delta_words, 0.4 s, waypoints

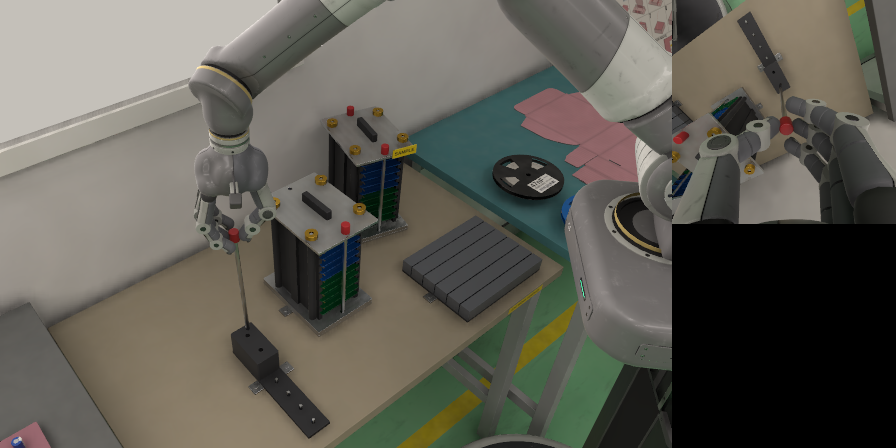R -159 730 813, -4 100 0, -99 -4 -14, 13, tips 0 -17 175, 30 11 176, 0 20 179, -30 12 177. Base. Camera 1826, 1 66 75, 100 -1 0

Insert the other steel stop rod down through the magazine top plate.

R up 30 away 5 cw 8 close 13t500504499i500501501m500490497r500501500 B500500500
